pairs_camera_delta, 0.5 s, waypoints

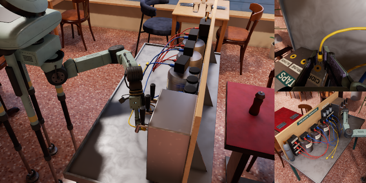R 10 160 1117, 10 98 18, 23 -20 95, 16. Base. Camera 922, 0 -79 -62

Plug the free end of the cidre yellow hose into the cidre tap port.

position x=+22 y=+11 z=-10 rotation rx=-1.0 ry=+1.1 rz=+1.1 grip=-16 | base forward=+0 left=+0 turn_left=+0.0
